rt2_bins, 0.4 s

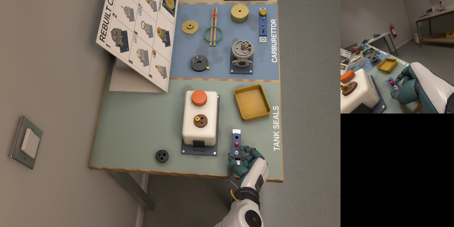R 528 -437 895, 73 -41 -55, -49 -87 1, 9, tips 15 30 124, 15 65 126, 6 43 73, -10 40 65, -22 40 58. Base. Camera 433 -139 1815, 31 -30 -90, -84 -52 -12

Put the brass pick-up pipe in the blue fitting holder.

0 159 127 166 129 128 150 230 128 128 128 128 128 128 128 128 128 128 128 128 128 127 129 128 128 128
